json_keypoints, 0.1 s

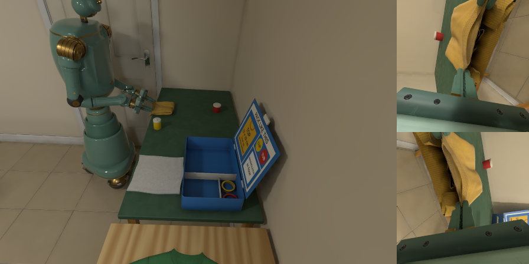R 434 -82 786, 92 9 -39, 39 -4 92, 2. L 432 50 788, 92 -9 -38, -38 -3 -92, 2. Base. Camera 755 -1423 1597, 2 80 -59, 100 1 5
{"right": {"points": [323.5, -92.5, 832.9, 429.2, -81.3, 776.1, 438.0, -82.1, 796.7]}, "left": {"points": [321.6, 61.0, 833.4, 427.9, 49.6, 777.8, 436.4, 50.3, 798.2]}, "base": [0.0, 0.0, 0.000]}

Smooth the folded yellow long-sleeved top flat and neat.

{"right": {"points": [324.4, -93.0, 833.4, 427.3, -81.6, 769.9, 441.9, -83.0, 804.3]}, "left": {"points": [323.2, 61.1, 834.1, 426.6, 49.5, 771.5, 440.8, 50.8, 805.7]}, "base": [-0.1, 0.0, 0.000]}
